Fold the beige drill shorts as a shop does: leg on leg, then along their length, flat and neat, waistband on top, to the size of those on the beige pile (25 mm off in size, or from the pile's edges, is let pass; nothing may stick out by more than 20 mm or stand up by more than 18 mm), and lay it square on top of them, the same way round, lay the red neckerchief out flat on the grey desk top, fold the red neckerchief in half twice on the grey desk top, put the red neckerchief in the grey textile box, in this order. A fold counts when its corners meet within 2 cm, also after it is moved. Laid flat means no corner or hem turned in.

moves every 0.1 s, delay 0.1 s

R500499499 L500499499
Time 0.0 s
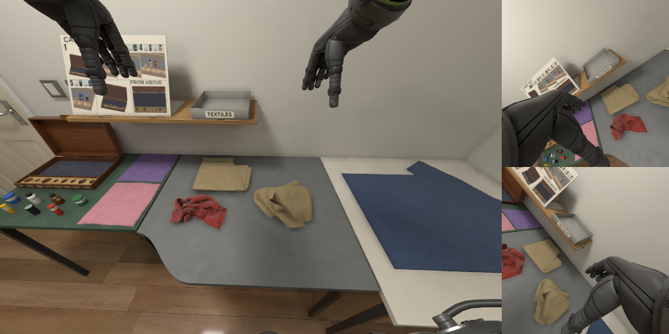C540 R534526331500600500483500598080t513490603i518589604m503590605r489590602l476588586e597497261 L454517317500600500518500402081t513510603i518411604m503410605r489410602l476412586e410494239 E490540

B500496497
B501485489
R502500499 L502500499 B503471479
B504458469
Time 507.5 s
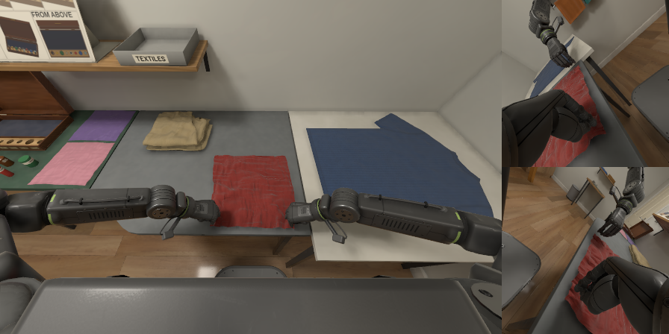C555 R539650294500600505401500513000t512540598i522542606m503539604r490542602l477544592e623578260 L469650297500600505401501489000t512458600i522460605m503459605r489458602l477456592e384571272 E500554

Rm500502501
R500501499 L500501500
Rt495497502
hold
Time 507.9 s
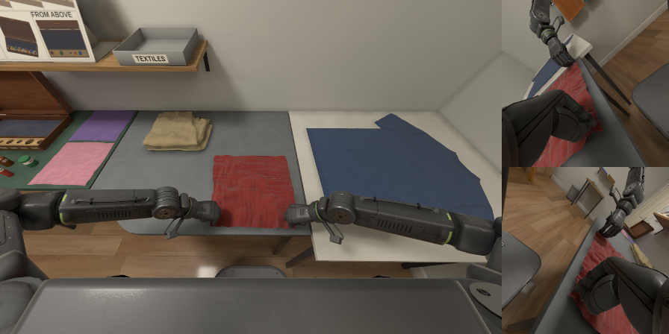C555 R540654295500600505401499513000t512540598i522543606m504539604r490542602l477544592e622580260 L469654298500600505401501489000t512458600i522460605m503459605r489458602l477456592e385573273 E500554

R500500499i500499500
R500501499 L500501500
R500503499i499499500 L500502499
R500504499 L500504499t495505501
R500504499 L500504499
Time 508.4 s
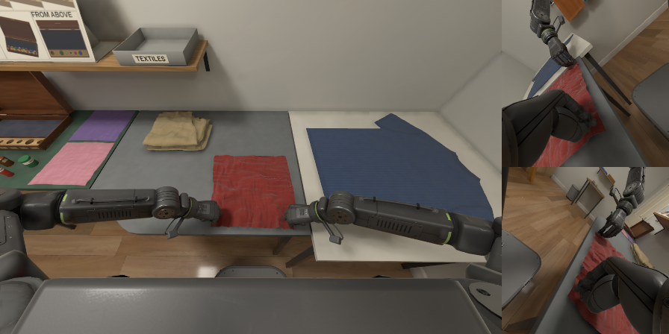C555 R540655295500600505401499513000t512540599i522542606m503539604r490542602l477544592e622580260 L469655298500600505401501489000t512458600i522460605m503459605r489458602l477456592e386573273 E500554

R500503499 L500504499
R500503499i499499500 L500504499
R500504499 L500504499t497499500i500503499m500506499r500504500l500504500
R500504499t497503500i498494498m500497500r500496500l500496500 L500504499t499487494i496511495m501509497
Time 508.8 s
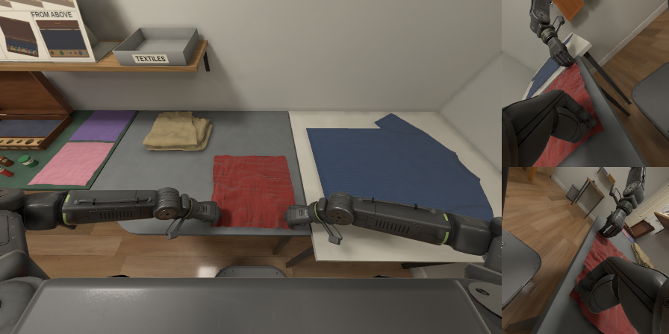C555 R540656295500600505401499513000t512540599i521543606m503539604r490542602l477544592e622581260 L469656298500600505401500489000t512458600i522460605m503459605r489458602l477456592e386574273 E500554

R500504499t499514494i496487494m501494498 L500503499t502476486i496515492m502512494
R500500499t502525486i496482491m501491495 L500500499i499516491
R500499500i499481491 Lt505477486i502518491
Rt503525485i502478489 Li501518490
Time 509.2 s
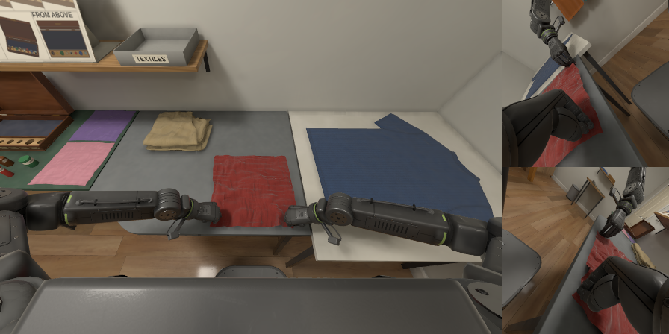C554 R540657295500600505401499513000t512541600i515544606m504538605r490538602l477540592e622581261 L469657298500600505401501489000t510455600i515460605m502460606r489462602l477460592e386575274 E500554

R500500500t504524486i501477489
hold
Ri499478489m501490494 Lt506479487i499514492
Rt505522486
